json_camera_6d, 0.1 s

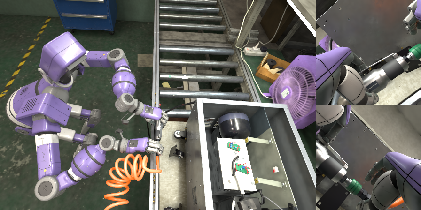R -7 212 838, 74 49 46, 66 -42 -62, 46, tips 15 15 125, 21 76 126, 4 77 126, -13 78 122. L 5 97 924, 29 53 80, -95 7 30, 34, tips 15 -22 124, 21 -71 125, 4 -71 125, -12 -71 121. Camera 1689, 5 -55 -83
{"right": {"position": [-0.007, 0.212, 0.838], "rotation": [0.112, -0.764, 0.635, 0.661, -0.420, -0.622], "gripper": 0.046, "thumb": [0.015, 0.015, 0.125], "index": [0.021, 0.076, 0.126], "middle": [0.004, 0.077, 0.126], "ring": [-0.013, 0.078, 0.122]}, "left": {"position": [0.005, 0.097, 0.924], "rotation": [-0.102, 0.847, -0.522, -0.952, 0.070, 0.299], "gripper": 0.034, "thumb": [0.015, -0.022, 0.124], "index": [0.021, -0.071, 0.125], "middle": [0.004, -0.071, 0.125], "ring": [-0.012, -0.071, 0.121]}}

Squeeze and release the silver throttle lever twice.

{"right": {"position": [-0.007, 0.205, 0.844], "rotation": [0.067, -0.790, 0.609, 0.614, -0.449, -0.649], "gripper": 0.062, "thumb": [0.015, 0.008, 0.124], "index": [0.021, 0.085, 0.125], "middle": [0.004, 0.085, 0.125], "ring": [-0.013, 0.085, 0.121]}, "left": {"position": [0.004, 0.096, 0.922], "rotation": [-0.105, 0.846, -0.523, -0.951, 0.070, 0.303], "gripper": 0.019, "thumb": [0.015, -0.059, 0.110], "index": [0.020, -0.049, 0.119], "middle": [0.004, -0.060, 0.122], "ring": [-0.012, -0.065, 0.120]}}
